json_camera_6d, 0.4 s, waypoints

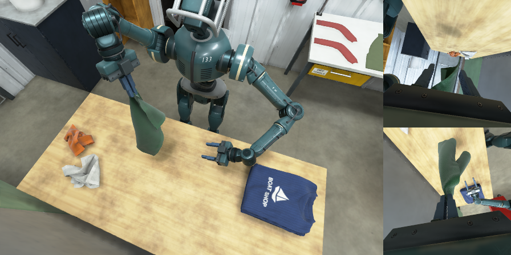R -196 -117 622, 19 71 68, 61 -62 48, 4. L 74 115 944, -84 -7 54, -35 83 -43, 60. Base. Camera 1936, -3 -47 -88
{"right": {"position": [-0.196, -0.117, 0.622], "rotation": [-0.766, -0.327, 0.553, 0.615, -0.624, 0.482], "gripper": 0.004}, "left": {"position": [0.074, 0.115, 0.944], "rotation": [0.418, 0.554, 0.720, -0.353, 0.829, -0.433], "gripper": 0.060}, "base": [0.000, 0.000, 0.000]}

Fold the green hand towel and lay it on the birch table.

{"right": {"position": [-0.196, -0.117, 0.621], "rotation": [-0.765, -0.328, 0.554, 0.616, -0.624, 0.481], "gripper": 0.000}, "left": {"position": [0.074, 0.115, 0.944], "rotation": [0.418, 0.554, 0.720, -0.353, 0.829, -0.433], "gripper": 0.060}, "base": [0.000, 0.000, 0.000]}
